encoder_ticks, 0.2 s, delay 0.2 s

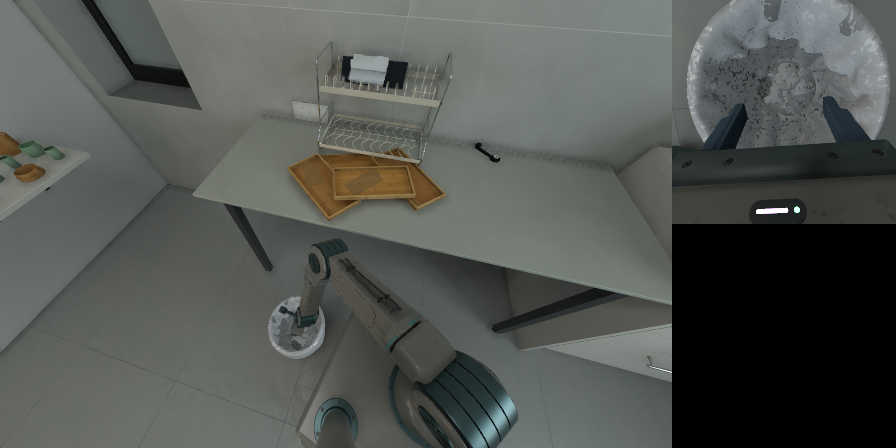R joints -63 100 20 88 15 -22 117, 93 448 319, -8 30 -95, 96 26 0, 85. Torso joints 413. Base. Head 29 55. Camera -13 185 1414, 50 28 -82, 48 -88 0
1337,3184,2271,3050,2222,1799,3375,85,413,0,0,2048,2377,2671

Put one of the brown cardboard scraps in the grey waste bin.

1374,3155,2300,3115,2213,1738,3387,85,413,0,0,2048,2375,2671
